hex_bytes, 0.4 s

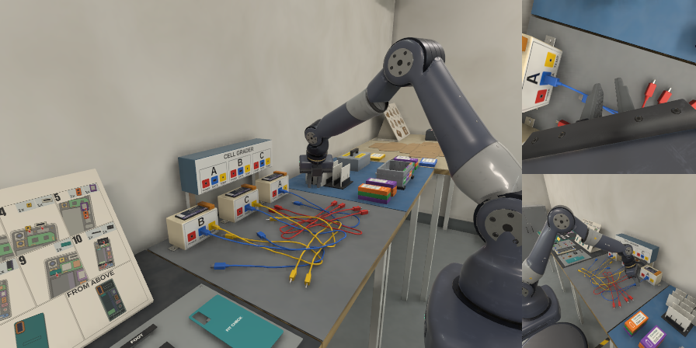R 182 336 1003, 2 90 43, 100 0 -6, 22. Base. Camera 410, -1 28 96, 100 4 0

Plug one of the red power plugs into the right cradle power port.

7769887C3679804B45CD5800800800
